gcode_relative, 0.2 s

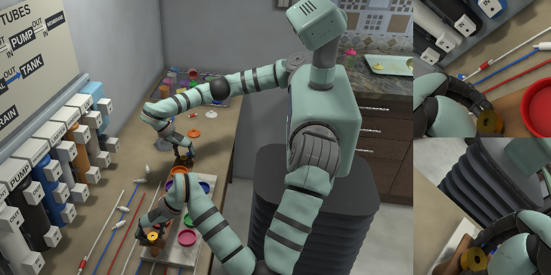R 430 -17 960, 0 0 -100, -99 11 0, 27, tips 13 20 105, 20 60 106, 5 59 106. L 431 335 959, 0 0 -100, -90 -44 0, 28, tips 12 -20 105, 20 -60 106, 6 -60 106. Base. Camera 174 883 1727, 15 -79 -59, -98 -19 0

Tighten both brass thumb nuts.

T1 G91 G1 X-0.3 Y0.0 Z-0.3 A-0.1 B0.0 C-9.5 S9.9
T1 M100 (thumb) 0.0 0.2 -0.8
T1 M100 (index) 0.0 -3.4 0.0
T1 M100 (middle) 0.0 -2.2 -0.7
T2 G91 G1 X0.0 Y0.0 Z0.0 A-0.1 B0.1 C-9.6 S9.8
T2 M100 (thumb) 0.6 -3.5 -1.3
T2 M100 (index) 0.0 3.3 -1.0
T2 M100 (middle) 0.0 4.3 -1.4
